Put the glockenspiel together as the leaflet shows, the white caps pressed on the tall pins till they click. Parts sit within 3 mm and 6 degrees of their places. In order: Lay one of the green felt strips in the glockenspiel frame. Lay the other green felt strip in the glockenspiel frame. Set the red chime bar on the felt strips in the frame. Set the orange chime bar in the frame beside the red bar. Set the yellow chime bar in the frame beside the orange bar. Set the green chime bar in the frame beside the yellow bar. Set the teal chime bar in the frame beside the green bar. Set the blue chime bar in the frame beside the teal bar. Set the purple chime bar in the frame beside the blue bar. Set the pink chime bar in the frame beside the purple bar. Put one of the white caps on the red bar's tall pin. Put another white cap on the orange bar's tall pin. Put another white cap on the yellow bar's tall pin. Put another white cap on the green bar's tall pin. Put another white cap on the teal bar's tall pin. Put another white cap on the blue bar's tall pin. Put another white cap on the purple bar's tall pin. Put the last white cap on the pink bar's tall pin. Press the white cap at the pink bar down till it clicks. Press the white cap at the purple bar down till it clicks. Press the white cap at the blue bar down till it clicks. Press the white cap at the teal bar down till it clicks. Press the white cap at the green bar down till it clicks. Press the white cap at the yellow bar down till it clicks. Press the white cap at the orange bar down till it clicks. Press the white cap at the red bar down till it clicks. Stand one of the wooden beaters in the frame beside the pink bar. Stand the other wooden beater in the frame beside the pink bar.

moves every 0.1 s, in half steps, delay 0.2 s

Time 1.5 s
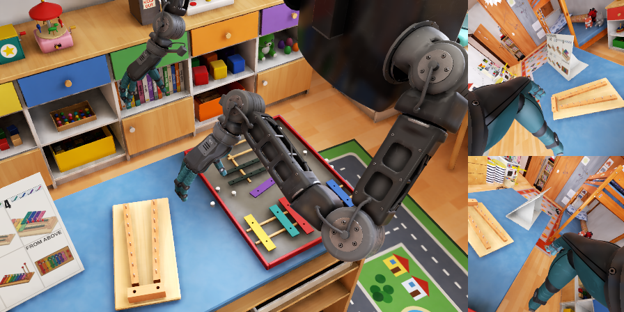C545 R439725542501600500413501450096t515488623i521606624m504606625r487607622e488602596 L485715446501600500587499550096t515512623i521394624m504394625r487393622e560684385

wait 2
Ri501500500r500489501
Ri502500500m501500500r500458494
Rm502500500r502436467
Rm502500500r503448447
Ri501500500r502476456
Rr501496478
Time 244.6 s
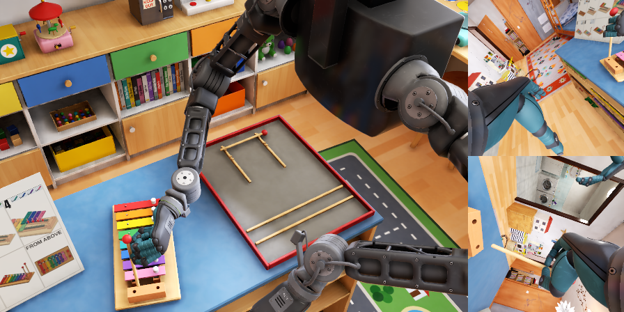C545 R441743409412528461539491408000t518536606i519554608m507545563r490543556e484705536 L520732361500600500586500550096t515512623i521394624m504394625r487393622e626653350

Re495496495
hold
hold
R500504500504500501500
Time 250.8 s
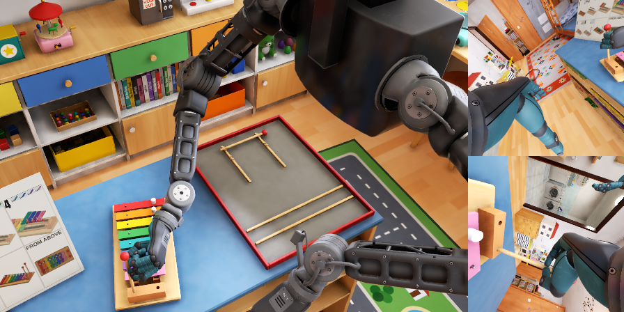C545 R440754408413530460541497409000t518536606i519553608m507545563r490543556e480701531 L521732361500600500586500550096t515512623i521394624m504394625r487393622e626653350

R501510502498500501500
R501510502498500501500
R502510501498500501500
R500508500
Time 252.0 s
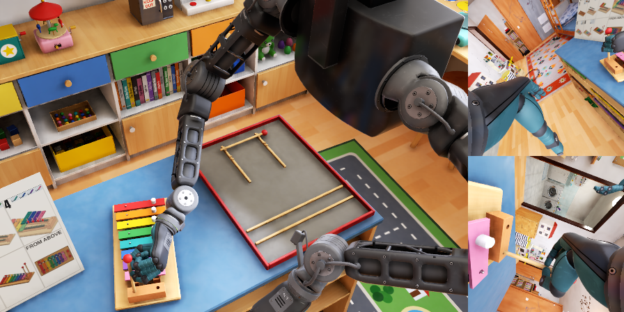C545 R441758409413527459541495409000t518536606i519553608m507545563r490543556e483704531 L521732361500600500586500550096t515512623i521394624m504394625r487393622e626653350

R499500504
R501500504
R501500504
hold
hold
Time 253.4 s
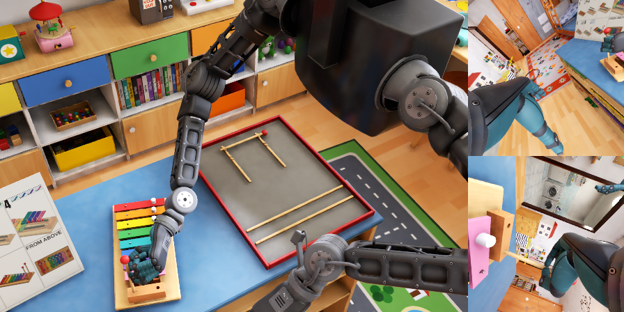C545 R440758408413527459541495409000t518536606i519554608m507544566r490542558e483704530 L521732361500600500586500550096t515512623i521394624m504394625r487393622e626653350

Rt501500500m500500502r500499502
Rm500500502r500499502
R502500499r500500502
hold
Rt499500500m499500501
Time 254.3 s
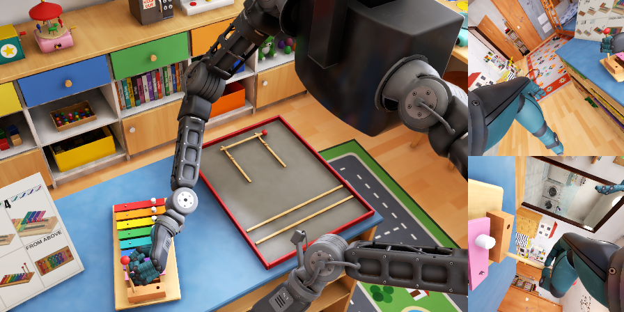C545 R441758408413527459541495409000t517535607i519554608m506543571r490541563e483704530 L521732361500600500586500550096t515512623i521394624m504394625r487393622e626653350

Rt501498500i500503500
Rt501495501i500505500
Rt500494501i499509500m500500501r500500501
Rt500497500m499500502r500500502
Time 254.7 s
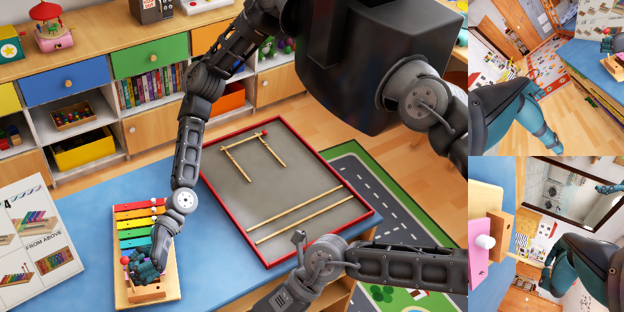C545 R441758408413527459541495409000t518534606i519555608m507543571r490541563e483704530 L521732361500600500586500550096t515512623i521394624m504394625r487393622e626653350

Rt499499499
Rm500500502
Rm500500501
Rm500500501
hold
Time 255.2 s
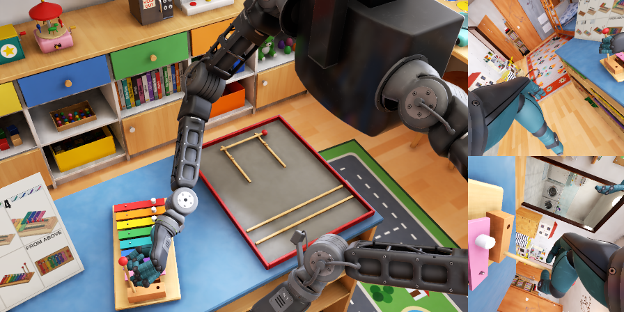C545 R441758408413527459541495409008t517530606i518564608m506543574r490541565e483704530 L521732361500600500586500550096t515512623i521394624m504394625r487393622e626653350

hold
R496500499502500499500
R492500498
R489498495503500497500
R491500495505500497500
R495500496
hold
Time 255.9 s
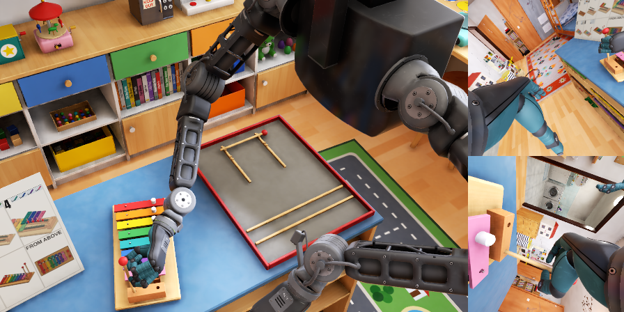C545 R439758408413529460541496409008t517530606i518564608m506543574r490541565e482703529 L521732361500600500586500550096t515512623i521394624m504394625r487393622e626653350

hold
R500500500
Rt500505500i500495500
hold
Ri500495500
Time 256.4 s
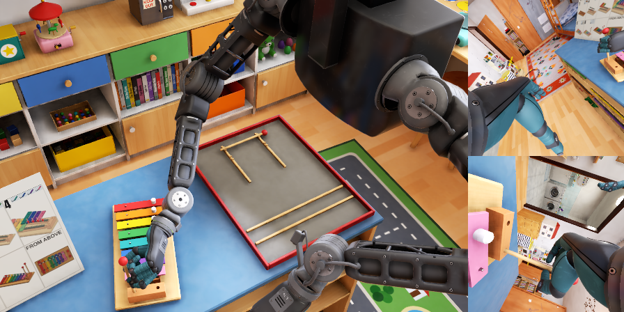C545 R439758407413530460541497409008t517530606i518564608m506543574r490541565e482703528 L521732361500600500586500550096t515512623i521394624m504394625r487393622e626653350

Ri501495500
Rt500501500i501495500
Rt500501500i501495500
hold
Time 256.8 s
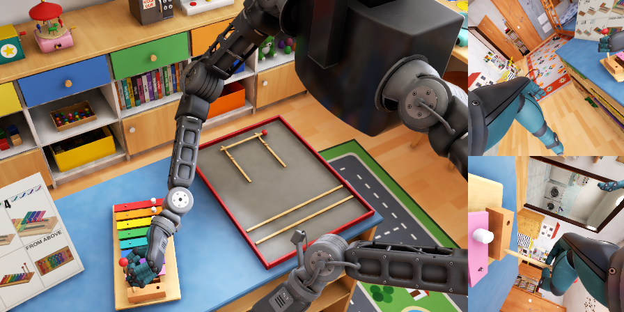C545 R439758407413530460541497409001t517535606i518558608m506543574r490541565e482703528 L521732361500600500586500550096t515512623i521394624m504394625r487393622e626653350

Rt500500499i500498499
Rt501503498i501497497m500500497r500500498
Rt501505497i501495496r500500497
Rm500500497
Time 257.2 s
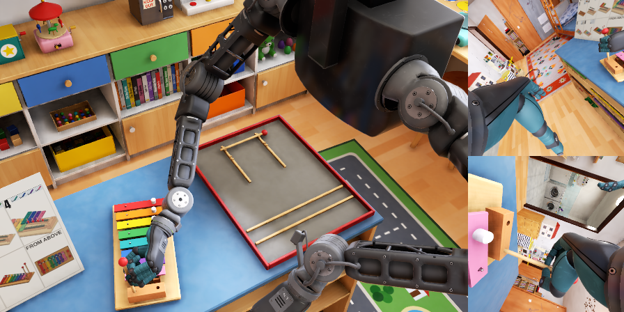C545 R439758407413530460541497409000t517535606i519555608m506543574r490541565e482703528 L521732361500600500586500550096t515512623i521394624m504394625r487393622e626653350

Rt500506498i500495498m500500497r500500497
Rm500500497r500500497
Rm500500497
Ri501494497m500500497r500500497
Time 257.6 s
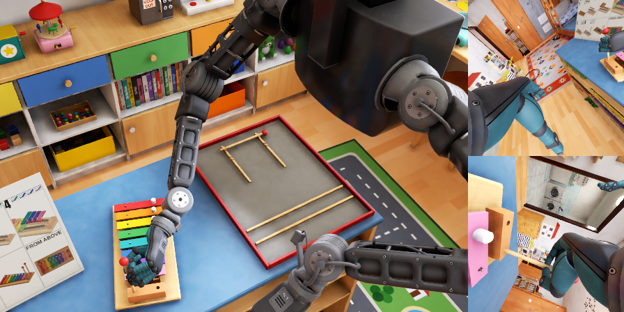C545 R439758407413530460541497409000t518536606i519554607m506543570r490541562e482703528 L521732361500600500586500550096t515512623i521394624m504394625r487393622e626653350

hold
R505498504498500499500m500500497r500501497
R508496508498500501500
R509496511495500503500t501506497m500500497
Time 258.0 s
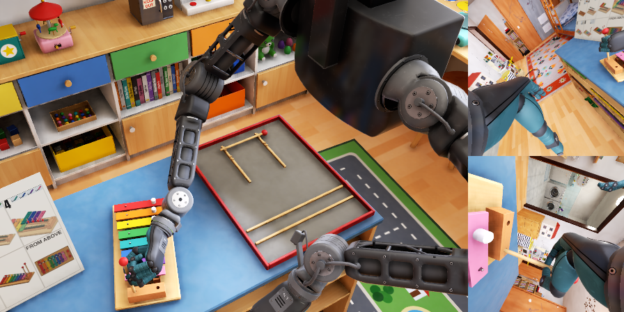C545 R439758407413530460541496409000t517536606i519554608m506544566r490541558e482703529 L521732361500600500586500550096t515512623i521394624m504394625r487393622e626653350

R506498508495500505500m500501498r500501499
R503502503
R500506500
hold
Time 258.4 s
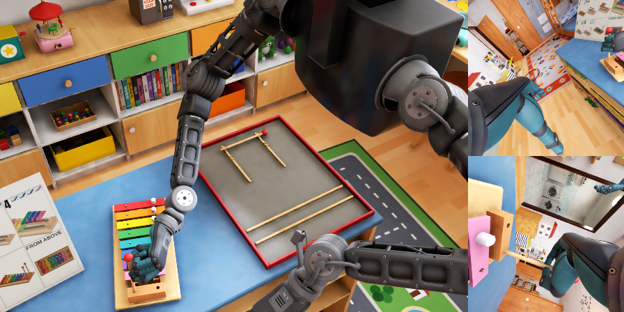C545 R440758409413527459541495409000t517536606i519554608m506544563r490542556e483704531 L521732361500600500586500550096t515512623i521394624m504394625r487393622e626653350

hold
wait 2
R499500502
hold
hold
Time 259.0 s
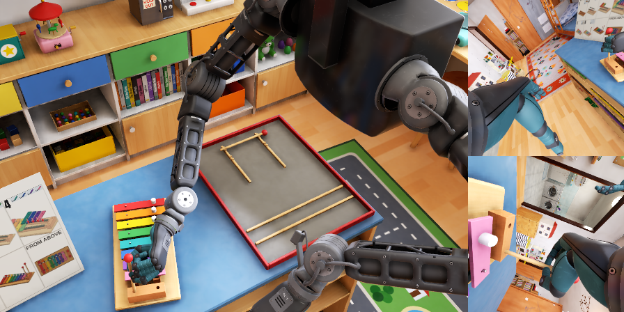C545 R440758409413527459541495409000t517536606i519554608m506544563r490543556e483704530 L521732361500600500586500550096t515512623i521394624m504394625r487393622e626653350

hold
R498500499t501504498i501496498r500501499
R495500496t501502499i501497499r500501500
R493500494i500498499m500500501r500500501
R496500493t500501499m500500503r500499503
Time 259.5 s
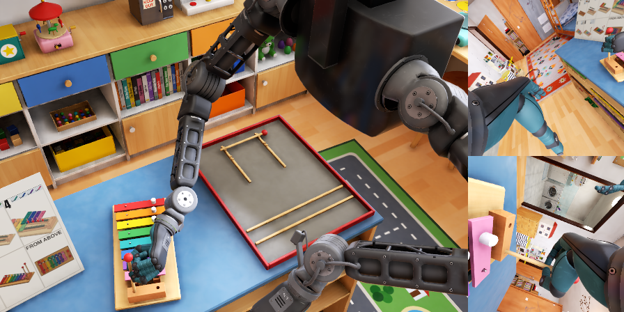C545 R440758409413527459541495409000t518536606i519554608m506544563r490543556e483704530 L521732361500600500586500550096t515512623i521394624m504394625r487393622e626653350

Ri500499499m500500504r500498503
Rt500501500m500499504r500498504
Rm500499504
Rt500501500r500499503
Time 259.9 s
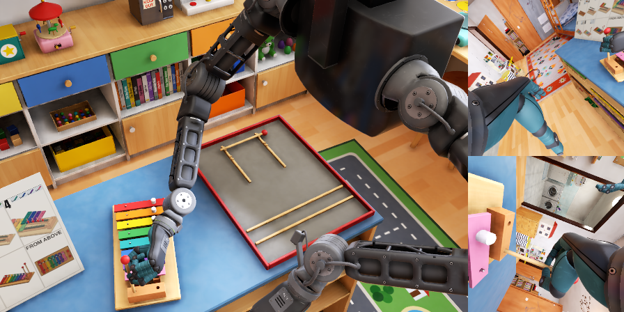C545 R439758408413527459541495409000t518535606i519554608m506544566r490542558e483704529 L521732361500600500586500550096t515512623i521394624m504394625r487393622e626653350

Rt500501500i500499500
Rm500500499r500500499
Rt500499500i500501500
Rt500497500i500503500
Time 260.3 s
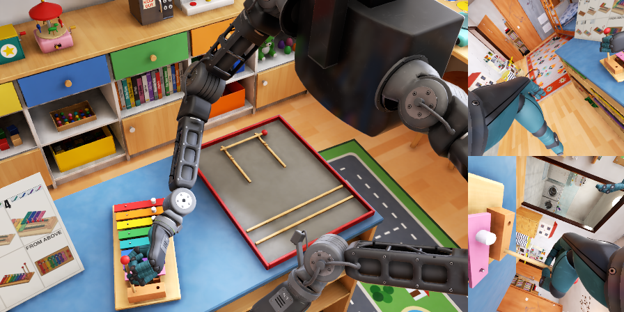C545 R439758408413527459541495409000t517535606i519555608m506543569r490541561e483704529 L521732361500600500586500550096t515512623i521394624m504394625r487393622e626653350

Rt500494500i499505500
Rt500493501i499508499m500500502r500500503
Rt500498500m500501503r500500504
Rm500501504r500500505
Ri500501500m500500504
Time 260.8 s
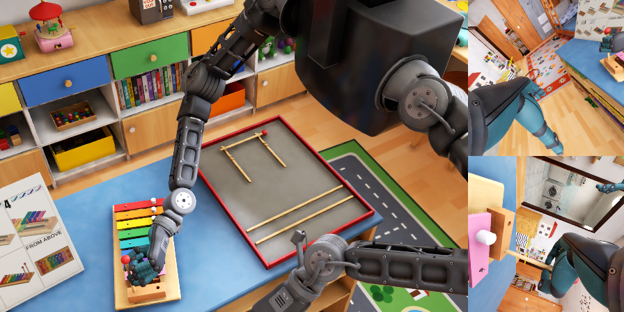C545 R439758408413527459541495409007t517529606i518560608m506543568r490541561e483704529 L521732361500600500586500550096t515512623i521394624m504394625r487393622e626653350

hold
hold
Rm500500501
hold
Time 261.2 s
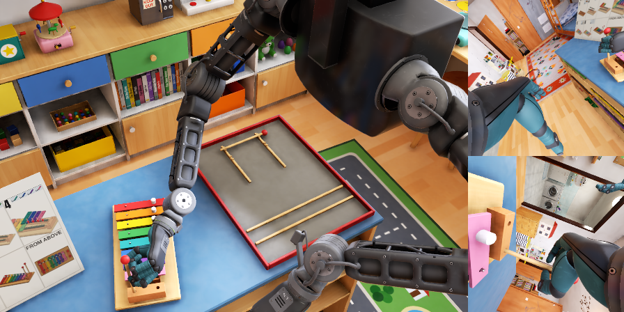C545 R439758408413527459541495409008t517530606i518564607m507543574r490541565e483704529 L521732361500600500586500550096t515512623i521394624m504394625r487393622e626653350

hold
R498500501t500496500i499504500
R499500504
R508498508
R521494512
R529492514
R529492514
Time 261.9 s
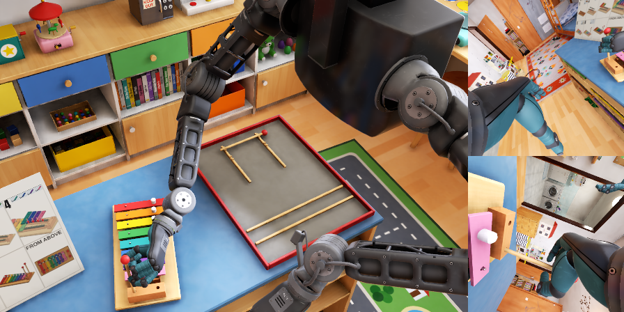C545 R440758409413527459541495409014t517526606i517568607m507543574r490541565e483704531 L521732361500600500586500550096t515512623i521394624m504394625r487393622e626653350

R518494509
hold
R500500500
hold
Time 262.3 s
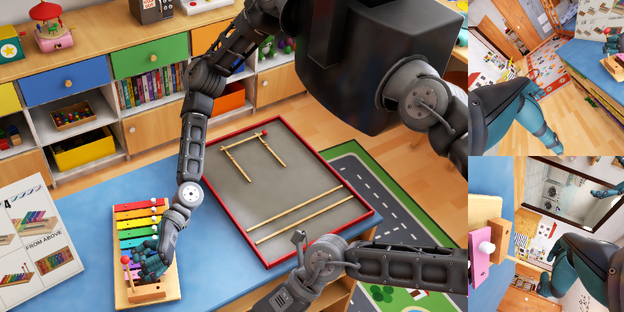C545 R445756411413527459541495409014t517526606i517568607m507543574r490541565e484705534 L521732361500600500586500550096t515512623i521394624m504394625r487393622e626653350

R503500503498502499500t500502500i500499500
R510494517493506496500t500503499i500498499m500500499
R519490535487514494500t500503500i500497500m499500500
R527494551481520493500i500498500
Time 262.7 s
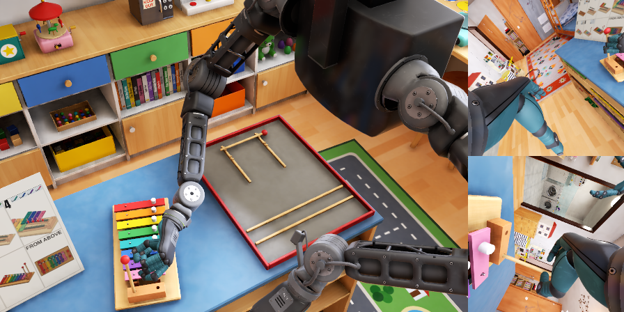C545 R445756412413527460540494409013t517527606i517567607m507543574r490541565e484705534 L521732361500600500586500550096t515512623i521394624m504394625r487393622e626653350

R535504562476526491500m500500501
R537510567474528489500t500501500i500498500m501500500
R537512567472528488500t500499500i500500501m500500501
R535512568472528490500t500501499i500498499m500501500
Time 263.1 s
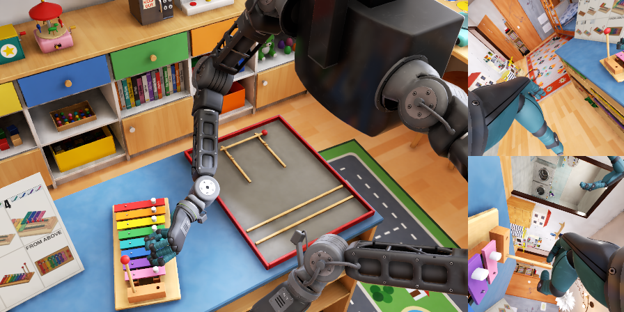C545 R451756423409528469525478406010t517529606i517565607m506543574r490541565e489708542 L521732361500600500586500550096t515512623i521394624m504394625r487393622e626653350

R537512568474528491500t500499500i500500501e538514529
R537510567474528491500i500499500
R536510566474528491500i500500501
R536510566474528489500
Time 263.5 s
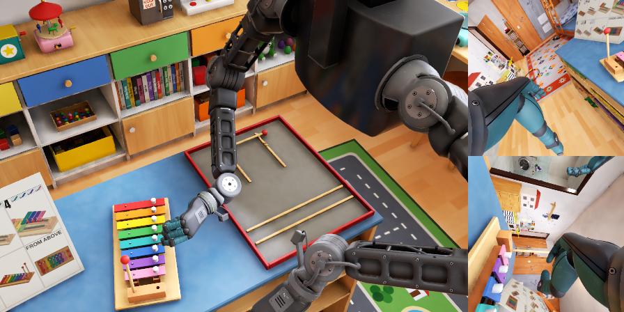C545 R459758439406531484501457410010t517529606i518565608m506544574r490541565e500712551 L521732361500600500586500550096t515512623i521394624m504394625r487393622e626653350

R537510568474528489500
R535510568474528491500i500500499
R535510568474530491500
R535512568474530489500e537506517
